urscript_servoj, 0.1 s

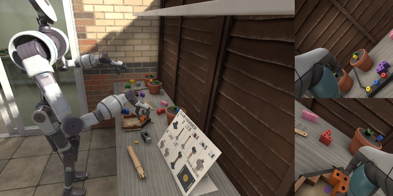R joints 28 22 -31 101 7 -73 35, 677 -128 820, 2 -1 -100, 100 -1 2, 29, tips 22 23 153, 22 89 155, 8 56 79. L joints -12 53 20 121 31 -47 13, 562 538 1016, 38 23 -90, -92 11 -36, 42, tips 21 -15 153, 22 -100 155, 9 -55 93. Torso joints 561. Base. Camera 453 -1340 1571, 19 89 -42, 98 -20 2
servoj([0.4821, 0.3888, -0.5487, 1.7561, 0.1272, -1.2775, 0.6150]) # right
rq_move(194) # right
set_thumb([0.022, 0.023, 0.153]) # right
set_index([0.022, 0.089, 0.155]) # right
set_middle([0.008, 0.056, 0.079]) # right
servoj([-0.2161, 0.9216, 0.3409, 2.1177, 0.5442, -0.8274, 0.2239]) # left
rq_move(166) # left
set_thumb([0.021, -0.015, 0.153]) # left
set_index([0.022, -0.100, 0.155]) # left
set_middle([0.009, -0.055, 0.093]) # left
set_torso([0.561])
set_base([0.000, 0.000, 0.0000])

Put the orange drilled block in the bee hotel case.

rq_move(223) # right
set_thumb([0.023, 0.023, 0.153]) # right
set_index([0.022, 0.088, 0.155]) # right
rq_move(164) # left
set_index([0.021, -0.100, 0.155]) # left
set_middle([0.009, -0.054, 0.093]) # left
set_base([0.000, 0.000, -0.0004])
